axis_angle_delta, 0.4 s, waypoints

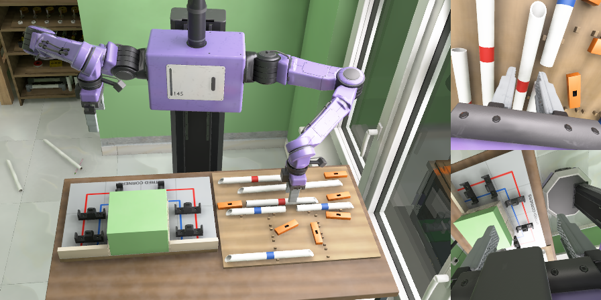R 384 -289 332, 0 0 -100, -100 0 0, 94. L 431 334 58, -1 0 -100, 99 11 -1, 33. Base. Camera 1578 57 1349, -72 3 -69, 0 100 4

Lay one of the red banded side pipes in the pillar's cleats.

right position: 0.0 0.0 0.0
left position: 0.0 0.0 -3.4; rotation: 0.39 -0.67 -0.63 0.7
base: 0.0 0.0 0.0
